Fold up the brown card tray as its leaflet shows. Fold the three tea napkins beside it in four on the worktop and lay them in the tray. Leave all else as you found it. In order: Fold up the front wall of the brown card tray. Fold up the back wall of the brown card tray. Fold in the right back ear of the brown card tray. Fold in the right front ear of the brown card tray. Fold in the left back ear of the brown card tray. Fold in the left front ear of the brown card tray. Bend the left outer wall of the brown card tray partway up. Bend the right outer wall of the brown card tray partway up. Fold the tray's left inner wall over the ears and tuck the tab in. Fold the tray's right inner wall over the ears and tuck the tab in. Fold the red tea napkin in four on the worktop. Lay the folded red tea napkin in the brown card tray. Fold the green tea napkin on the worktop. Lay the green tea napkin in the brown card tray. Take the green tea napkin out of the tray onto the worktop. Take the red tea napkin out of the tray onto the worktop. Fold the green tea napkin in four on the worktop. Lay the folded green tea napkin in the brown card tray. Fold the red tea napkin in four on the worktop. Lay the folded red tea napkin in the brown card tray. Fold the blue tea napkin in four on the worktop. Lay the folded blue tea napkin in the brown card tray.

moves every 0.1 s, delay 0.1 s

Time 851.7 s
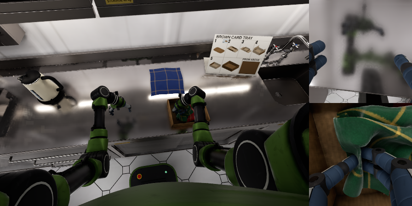C561 R542726357501600500599499515001t500489644i512506646m488508647e554654275 L443712351496600499599504516100t500559646i512442647m488442647e440653263

R505504500t500473501i500529500m500525500
R505504500t500487501i500522499m500513500
R505503499t500497500i500517499m500508500
R505502499i500512499m500505500
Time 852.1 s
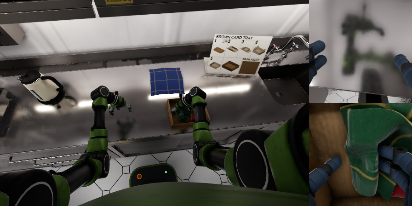C561 R544728358501600500599499515054t500463645i512536646m488532646e554654275 L443712351496600499599504516100t500559646i512442647m488442647e440653263

R505502500i500507500m500506500
R506502500i500503500
R506501500i500500501m500505501
R506501499i500498501
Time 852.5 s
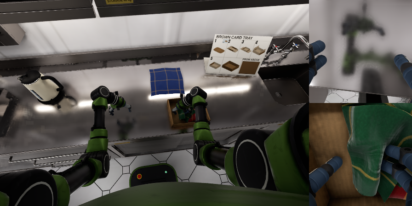C561 R545728358501600500599499515057t500465645i512543645m488534645e554654276 L443712352496600499599504516100t500559646i512442647m488442647e440653263

R505501499i500497501
R505502499i500496501
R505502499i500496501m500503501
R505502499i500496502m500503502
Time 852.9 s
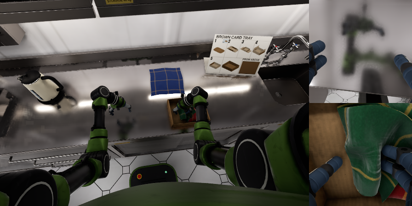C561 R547728358501600500599499515055t500465645i512538646m488535646e555654276 L443712351496600499599504516100t500559646i512442647m488442647e440653263

R505502499i500497502
R505502499
Ri500498501
hold
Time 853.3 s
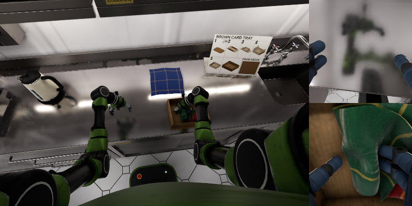C561 R548727359501600500599498515052t500465645i512534647m488533647e555654277 L443712352496600499599504516100t500559646i512442647m488442647e440653264

Ri500500501
hold
Ri500501500
Ri500502500
Rm500505500
Rm500506500
Rt500496500i500506500m500510500
R501499499t500491500i500513500m500516500
R501495499i500514500m500517500
